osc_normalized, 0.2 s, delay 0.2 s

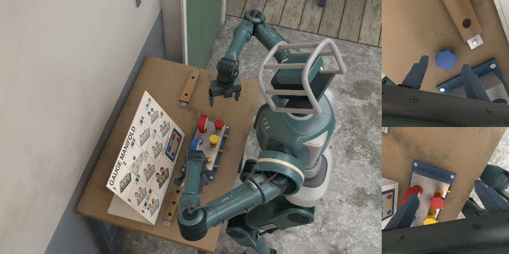R 314 -141 170, 1 1 -100, -85 -53 -1, 95. L 333 188 45, 0 0 -100, 70 -71 0, 56. Base. Camera 80 984 1784, 17 -51 -85, -95 -30 -1

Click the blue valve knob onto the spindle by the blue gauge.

[0.004, -0.254, 0.022, -0.007, 0.011, 0.297, -1.00, 0.000, 0.000, 0.000, 0.000, 0.000, 0.000, -0.03, 0.000, 0.000, 0.000]
